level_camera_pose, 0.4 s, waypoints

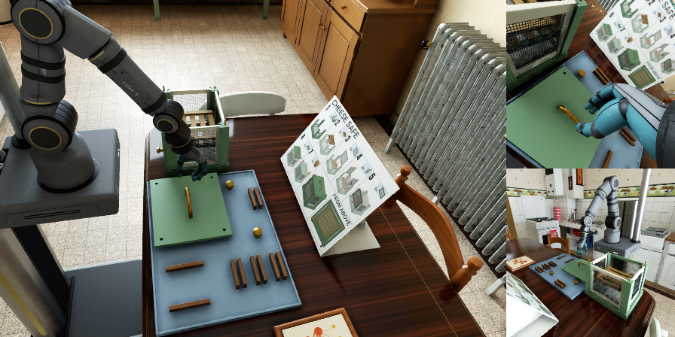R -125 737 736, -32 94 -8, 91 33 23, 27, tips 12 20 104, 18 59 106, 4 59 106. Base. Camera 889, 6 69 72, 100 -8 0
R469684434468594492591533523027t500500500i500500500m500500500 B500500500

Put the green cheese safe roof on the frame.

R469703431467594492591534523027t500499500
